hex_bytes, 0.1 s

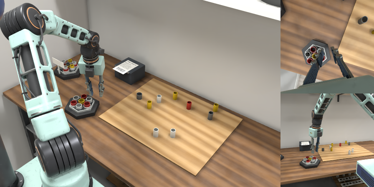R -190 815 1094, 2 99 13, 99 0 -12, 33. Base. Camera 907, 1 60 80, 100 -1 0

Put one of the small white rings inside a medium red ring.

8429267FD8027E07C6C2A800800800
